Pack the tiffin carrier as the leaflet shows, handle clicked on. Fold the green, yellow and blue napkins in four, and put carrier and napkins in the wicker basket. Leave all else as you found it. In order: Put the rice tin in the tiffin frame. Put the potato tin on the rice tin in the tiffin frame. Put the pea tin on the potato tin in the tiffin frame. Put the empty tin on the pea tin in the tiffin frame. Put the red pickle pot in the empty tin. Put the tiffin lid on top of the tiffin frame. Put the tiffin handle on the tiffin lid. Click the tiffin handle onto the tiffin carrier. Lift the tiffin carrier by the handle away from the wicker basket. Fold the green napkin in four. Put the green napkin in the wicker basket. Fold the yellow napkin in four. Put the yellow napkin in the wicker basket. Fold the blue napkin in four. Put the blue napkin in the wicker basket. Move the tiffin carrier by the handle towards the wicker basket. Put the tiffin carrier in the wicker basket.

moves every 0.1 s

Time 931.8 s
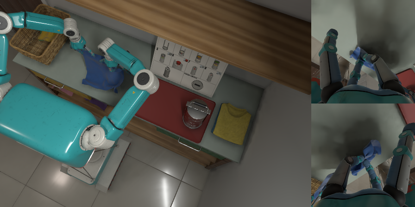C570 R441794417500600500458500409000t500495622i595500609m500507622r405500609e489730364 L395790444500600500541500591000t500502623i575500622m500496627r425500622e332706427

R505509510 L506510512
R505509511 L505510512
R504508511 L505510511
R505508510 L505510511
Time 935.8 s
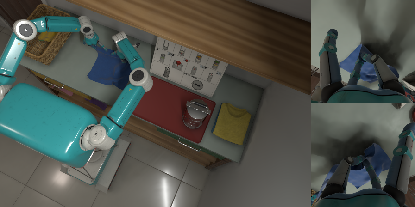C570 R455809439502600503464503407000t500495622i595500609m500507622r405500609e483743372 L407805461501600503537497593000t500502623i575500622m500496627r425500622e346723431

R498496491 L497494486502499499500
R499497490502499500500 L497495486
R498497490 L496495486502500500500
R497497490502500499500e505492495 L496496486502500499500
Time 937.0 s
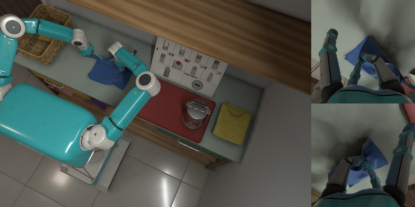C570 R452808427505599512465513407000t500495622i595500609m500507622r405500609e491738364 L403804444505599512535487593000t500502623i575500622m500495627r425500622e342709424

R497502490 L496503486503500499500
R498502490502500499500 L496503486502500499500
R497502490502500499500 L496503487502500499500
R497503490503500499500 L496504487503500499500
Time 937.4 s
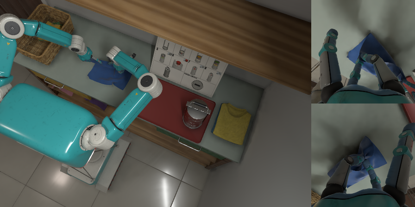C570 R451810423507599515465517408000t500495622i595500609m500507622r405500609e493737362 L401806439506599516535483592000t500502623i575500622m500495627r425500622e344705421

R497504490503500500500 L496505487
R498504491502500499500 L496505487502500499500
R498504491502500499500 L496506488503500499500
R497504491503500499500 L496506488503500499500
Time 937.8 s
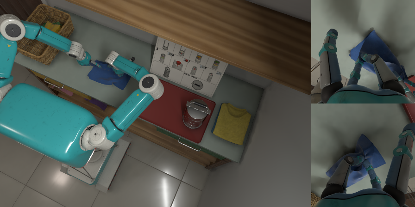C570 R450812420508598519465520408000t500495622i595500609m500507622r405500609e495738361 L399809433508598520535479591000t500502623i575500622m500495627r425500622e347702417

R497505491503500499500 L497507488503500499500e511496490
R497505492503500499500 L497508489503500499500e511498492
R498506492503500499500 L496508490503500499500e512499491
R499506492503500499500 L496508490504500499500e513499490
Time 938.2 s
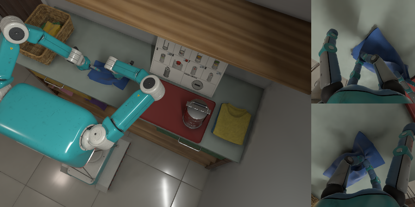C570 R449815416509597523466525410000t500495622i595500609m500507622r405500609e496738360 L398812429509597524535475590000t500502623i575500622m500495627r425500622e352701413

R498506492503500499500 L497508489504500499500e514500489
R497506493504500499500 L497509490503500499500e515501488
R497506493504500499500 L497509491503500499500e515502488
R498505494503500499500 L497508492503500499500e511504492
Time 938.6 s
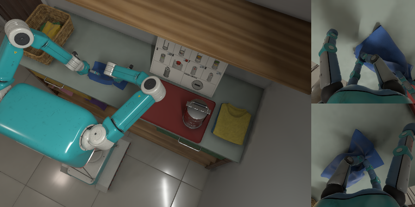C570 R448818414511595529466531411000t500495622i595500609m500507622r405500609e497740359 L397817425511595529534470589000t500501623i575500622m500495627r425500622e358701408

R498504494503500499500 L498506493503500499500e507505497
R499502496502500499500 L498505495502500499500e503505502
R499501497501500499500 L499503496502500499500e501505505
hold
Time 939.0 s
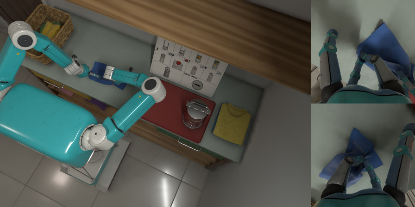C570 R448820412512594531466534412000t500495622i595500609m500507622r405500609e497741359 L396820423512594532534466588000t500501623i575500622m500495627r425500622e360703408

hold
hold
hold
hold
R500499499 L500500499e498502504
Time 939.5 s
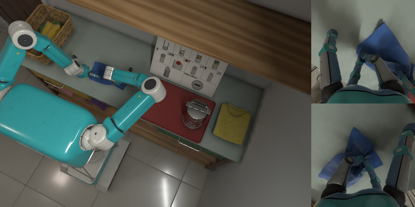C570 R448820412513594531466534412000t500495622i595500609m500507622r405500609e497741359 L396820423512594532534466588000t500501623i575500622m500495627r425500622e360704408

R501500498 L501501498e497505508
R501502497 L501502498e497506509
R501503497 L502502498e497507509
R501503496501499500500 L502503497e498508509
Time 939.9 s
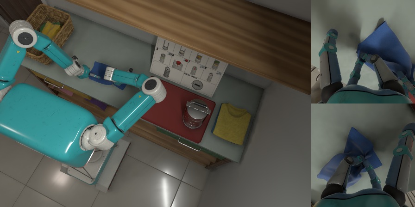C570 R448821411512594531466534412000t500495622i595500609m500507622r405500609e498742359 L397821422512594532534466588000t500501623i575500622m500495627r425500622e359706411

R502503495 L502504497e499508508
R502504495500500500500 L502504497e499508508
R502504496 L502504497e499508508
R502503497 L502503497
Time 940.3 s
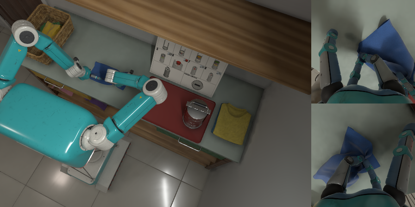C570 R449823410512594532467534412000t500495622i595500609m500507622r405500609e499743358 L398823421512594532534466588000t500501623i575500622m500495627r425500622e358709415

R502503496 L502504497
R501503496 L502503497
R501503496 L501503497
hold
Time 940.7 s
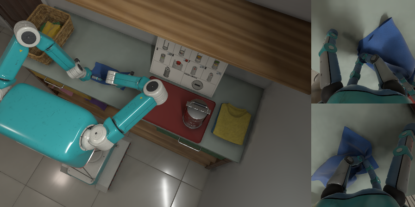C570 R450825408512594532467534412000t500495622i595500609m500507622r405500609e499744357 L398825420512594532533466588000t500501623i575500622m500495627r425500622e359711415

R501500498 L501501499
hold
hold
hold
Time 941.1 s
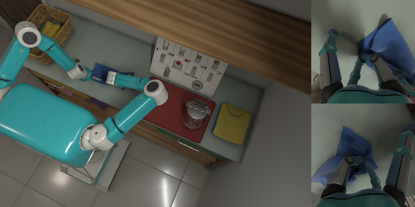C570 R450826408512594532467534412000t500495622i595500609m500507622r405500609e500744357 L399826420512594532534466588000t500501623i575500622m500495627r425500622e360712415

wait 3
R499499498 L499499498500499500500
R498499497 L498499497
R497499496 L497499497
R497499495 L497499497
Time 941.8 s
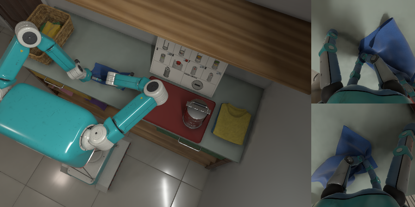C570 R449826407512594532467534412000t500495622i595500609m500507622r405500609e499744357 L398826420512594532533466588000t500501623i575500622m500495627r425500622e360712415

R497499495 L497499497
L498499497
R499499498
hold
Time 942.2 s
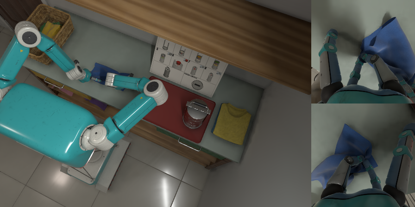C570 R449826406512594532467534412000t500495622i595500609m500507622r405500609e499744357 L397826419512594532533466588000t500501623i575500622m500495627r425500622e360712415

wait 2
Rt500493501m500505501 Lt500475479m500545459
Rt500482501m500515501 L500498499500500499500t500484486i506500497m500534473r495500497
Rt500480500m500518500 Lt500503496i513500493m500510489r486500492
Rt500488500m500512500 Lt500518500i520500487m500487495r485500491
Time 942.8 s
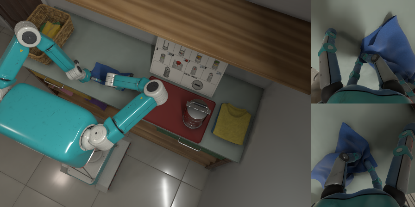C570 R449826406512594532467534412022t500481623i595500609m500517623r405500609e499745357 L397826419512594532533466588000t500502622i580500620m500495627r420500620e359712416

Rt500498500m500504500 Lt500520501m500482496
Lt500520503i509500493m500480497r489500492
Lt500508501i505500496m500487500
Lt500501501i502500498m500496501
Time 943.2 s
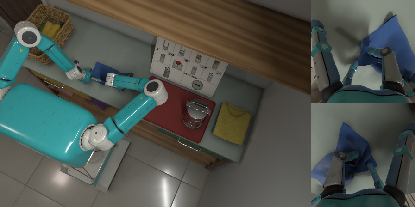C570 R449826406512594532467534412029t500479623i595500609m500521623r405500609e499745357 L397826419512594532533466588031t500523623i595500610m500479622r406500610e359712416

hold
Lt500498500
hold
Lm500501500
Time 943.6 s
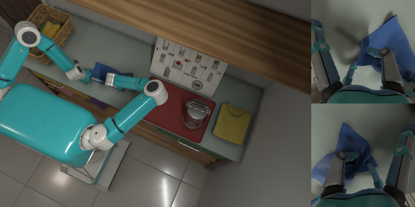C570 R449826406512594532467534412028t500479623i595500609m500521623r405500609e499745357 L397826419512594532533466588028t500521623i596500608m500479623r404500609e359712416

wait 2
R499499497 L499499497
R499498495501499500500 L498499495
R499498492 L497499493
R499498490500500501500 L496498492
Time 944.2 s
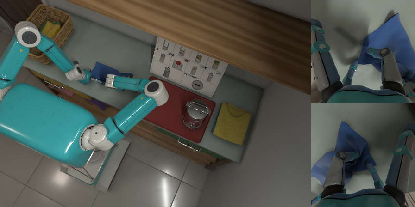C570 R448826404512594533468535412028t500479623i595500609m500521623r405500609e500744356 L397826417512594532532466588028t500521623i596500608m500479623r404500609e360712415

R499498489 L495498491500500501500
R499497489 L495497491e502496495
R499494490499500500500e501493498 L496494493499501501500e500494495
R500491493 L497491496498501500500e496492497
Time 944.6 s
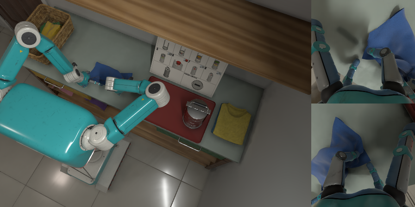C570 R448825400511594532467534412028t500479623i595500609m500521623r405500609e501743354 L395825414511594531534467588028t500521623i596500608m500479623r404500609e360710414

R500489495498500500500 L497490498498500500500e494491499
R501488496497500501500 L497489499498500501500
R502487497 L497488500498500501500
R502487496498500501500 L497488501497500501500
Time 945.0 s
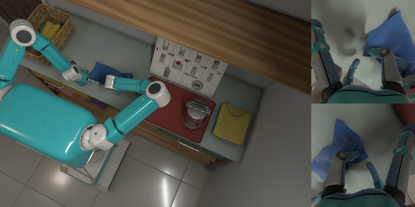C570 R449820398510595529467531411028t500479623i595500609m500521623r405500609e502739353 L394821414511595528534470589028t500521623i596500608m500479623r404500609e357706413

R502487497497500501500 L498489502497500501500
R504487499497500501500 L499490503497500501500
R505488499497500501500 L498491504497500501500
R505488499497500501500 L498490504497500501500
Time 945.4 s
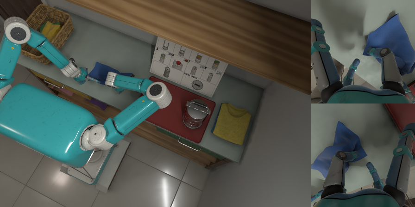C570 R450815397509596525466527410028t500479623i595500609m500521623r405500609e503735350 L393817415509597524534474590028t500521623i596500608m500479623r404500609e352703415

R505487500497500501500 L498490504497500501500
R505487499497500501500 L498491504497500501500e490497503
R505488499497500501500 L498491505497500501500
R505488499497500501500 L498491505497500501500
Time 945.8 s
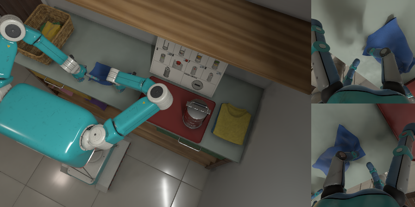C570 R453810397507598521466522409028t500479623i595500609m500521623r405500609e504732347 L392813417508598519535479591028t500521623i596500608m500479623r404500609e347702417

R504489499497500501500 L498492504498500501500
R504491499 L499493503498500501500
R503493499499500500500 L499494502
R502494499499500500500 L499496501499500501500
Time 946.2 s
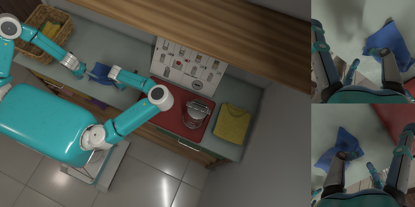C570 R454807397506598518466519408028t500479623i595500609m500521623r405500609e505731345 L392811419506598516535482592028t500521623i596500608m500479623r404500609e343702419

hold
hold
hold
L500499500500501500500t500504500m500496500
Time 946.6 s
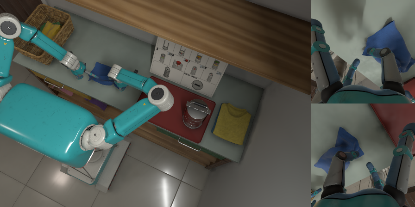C570 R455806397506598517466518408028t500479623i595500609m500521623r405500609e505730344 L392810419506599516535483592028t500521623i596500608m500479623r404500609e343702419

L500499500500502500500
L501499500500503500500m500496500
L501499501499505500500
L501499502499506501500
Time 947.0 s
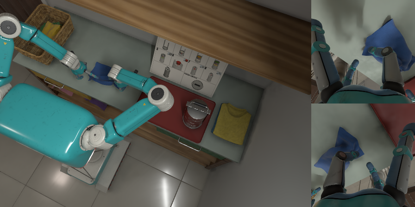C570 R455806397506598517466518408028t500479623i595500609m500521623r405500609e505730344 L392810419506599515541484590036t500525623i596500608m500475623r404500609e342703420

L501499502499506501500
L502499501499507501500
L502499501499507501500
L501499502499507501500
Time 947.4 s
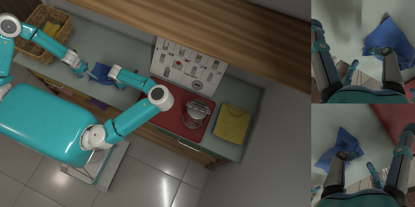C570 R455806397506598517466518408028t500479623i595500609m500521623r405500609e505730344 L393811420506599513550486585036t500525623i596500608m500475623r404500609e341705423

L501499502499507500500
L502500501499506500500
L502500501500506501500
L502499501500507501500
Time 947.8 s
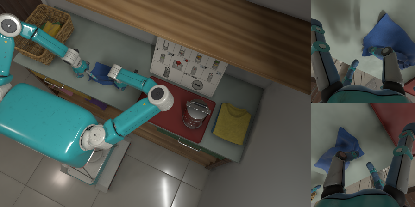C570 R455806397506598517466518408028t500479623i595500609m500521623r405500609e505730344 L394811421506599511559488580036t500525623i596500608m500475623r404500609e340707424

L501499501499507501500
L501499502499506501500
L501499502499506501500
L502499502499507501500
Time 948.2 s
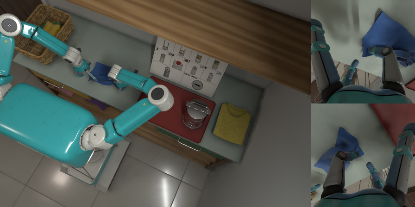C570 R455806397506598517466518408028t500479623i595500609m500521623r405500609e505730344 L394811422505599509566490574036t500525623i596500608m500475623r404500609e339709426

L502499501499507501500
L502500501499507500500
L501499501499506500500
L501499502499506501500
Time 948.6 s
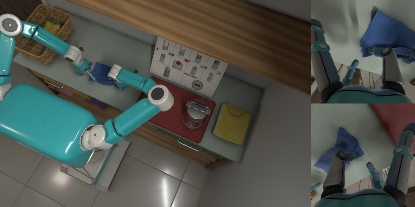C570 R455806397506598517466518408028t500479623i595500609m500521623r405500609e505730344 L395811423505600507574492567036t500525623i596500608m500475623r404500609e338711428

L501499502500507501500
L502500501500507501500
L502499501499507501500
L502499501499507501500
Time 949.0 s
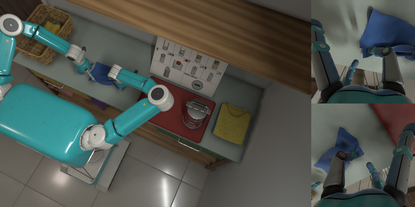C570 R455806397506598517466518408028t500479623i595500609m500521623r405500609e505730344 L396812424504600505581494559036t500525623i596500608m500475623r404500609e338713429

L501499502499506501500
L501500501499506501500
L502499501499507500500
L502499501499507500500
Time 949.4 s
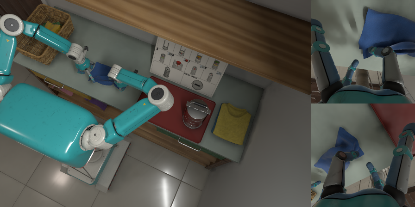C570 R455806397506598517466518408028t500479623i595500609m500521623r405500609e505730344 L397812425504600503586495551036t500525623i596500608m500475623r404500609e338715430

L501499502499506501500
L501500502499506501500
L502499501500507501500
L502499501500507501500
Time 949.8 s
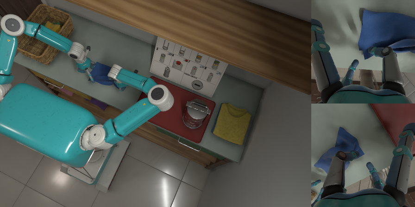C570 R455806397506598517466518408028t500479623i595500609m500521623r405500609e505730344 L398812426502600502591497542036t500525623i596500608m500475623r404500609e338717431

L502499501499507501500
L501500502499506501500
L501500502499506501500
L502499501499507500500
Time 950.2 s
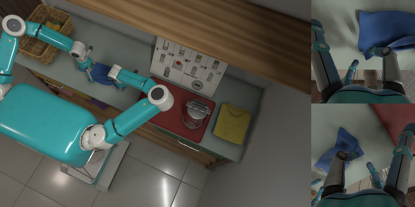C570 R455806397506598517466518408028t500479623i595500609m500521623r405500609e505730344 L398813427501600500594499533036t500525623i596500608m500475623r404500609e338719432

L502499501499507500500
L501500501500507500500
L501501501500507500500
L502500501500507500500
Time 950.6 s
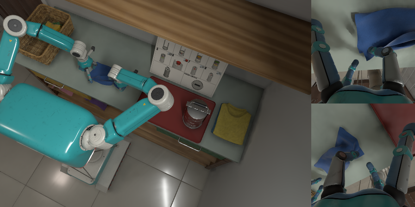C570 R455806397506598517466518408028t500479623i595500609m500521623r405500609e505730344 L399813427501600500597499523036t500525623i596500608m500475623r404500609e338721433

L502500501500506500500
L501501500500506500500
L501502500500507499500e502501500
L501501501500507499500
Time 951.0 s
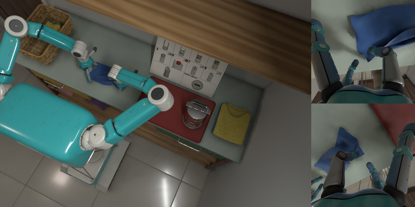C570 R455806397506598517466518408028t500479623i595500609m500521623r405500609e505730344 L400814428501600499599499513036t500525623i596500608m500475623r404500609e338722433

L502500501500507500500
L502501500500507500500
L502501500500507499500
L501501501500507499500
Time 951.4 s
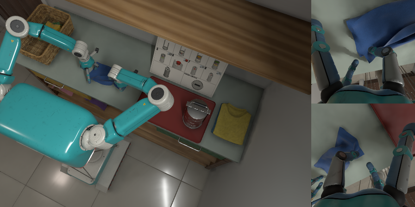C570 R455806397506598517466518408028t500479623i595500609m500521623r405500609e505730344 L401815428502600499600498502036t500525623i596500608m500475623r404500609e339723434

L501501501500506499500
L501501501500506499500
L502501500500507500500
L502501500500507500500
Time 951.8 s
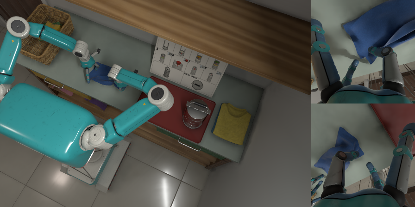C570 R455806397506598517466518408028t500479623i595500609m500521623r405500609e505730344 L402816429502600499600498492036t500525623i596500608m500475623r404500609e339725435

L501501501500507499500
L501501501500507499500
L501501501500506500500
L502501500500506500500
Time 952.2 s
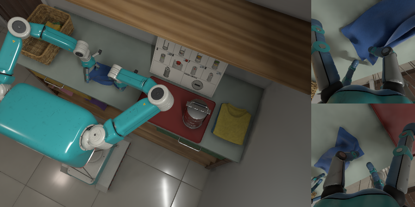C570 R455806397506598517466518408028t500479623i595500609m500521623r405500609e505730344 L402817430502600499598497482036t500525623i596500608m500475623r404500609e339727435

L502501500500507499500
L501501500500507499500
L501501501500507499500
L502501501500507500500
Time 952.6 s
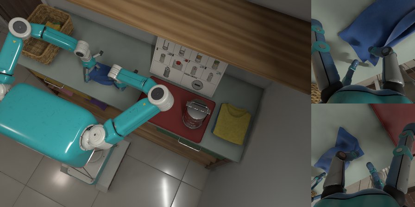C570 R455806397506598517466518408028t500479623i595500609m500521623r405500609e505730344 L403818430504600498596496472036t500525623i596500608m500475623r404500609e339729436

L502501501500507500500
L501501500500507499500
L501502500500506499500
L501503500500506500500
